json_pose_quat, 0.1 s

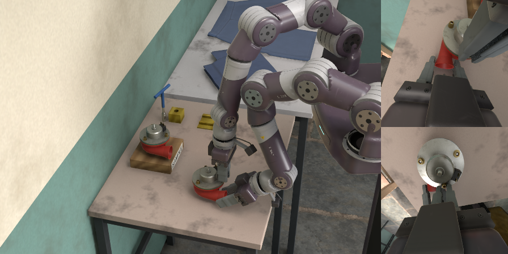R 406 -35 81, 0 0 -100, -37 -93 0, 13. L 407 3 27, 74 -30 -61, -38 -93 -1, 46. Base. Camera 506 1338 1269, 0 -81 -59, -100 2 -3
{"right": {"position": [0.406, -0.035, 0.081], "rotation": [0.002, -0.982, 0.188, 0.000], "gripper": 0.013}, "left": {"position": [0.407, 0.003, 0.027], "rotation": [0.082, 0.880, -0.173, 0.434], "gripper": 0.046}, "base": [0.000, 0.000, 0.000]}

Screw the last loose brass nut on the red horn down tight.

{"right": {"position": [0.405, -0.041, 0.081], "rotation": [0.002, -0.997, -0.083, 0.001]}, "left": {"rotation": [0.082, 0.881, -0.172, 0.432], "gripper": 0.038}}
